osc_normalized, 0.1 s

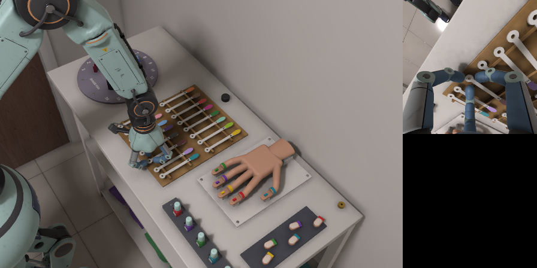R 383 -79 819, 0 0 -100, 98 22 0, 21, tips 0 -19 132, 16 10 133, -16 9 133. Base. Camera 78 -766 1829, 37 52 -77, 82 -57 0

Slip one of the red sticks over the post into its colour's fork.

[0.002, -0.001, -0.004, 0.000, 0.000, 0.000, 0.69, 0.000, 0.000, 0.000, 0.000, 0.000, 0.000, 0.000, 0.000, 0.000, 0.000, 0.000, 0.000]
